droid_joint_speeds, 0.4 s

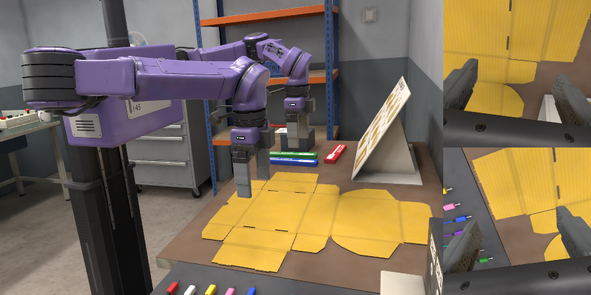R joints 101 44 76 101 -54 -98 86, 506 -168 161, 0 0 -100, 0 100 0, 94. L joints 102 44 74 102 -54 -97 85, 505 172 162, 0 0 -100, 0 100 0, 94. Torso joints 725. Base. Camera 794 -825 443, -46 85 -27, 89 45 -9

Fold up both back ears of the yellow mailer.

[0.00, 0.00, 0.00, 0.00, 0.00, 0.00, 0.00, 0.00, 0.00, 0.00, 0.00, 0.00, 0.00, 0.00, 0.00, 0.00, 0.000, 0.000, 0.000, 0.181]
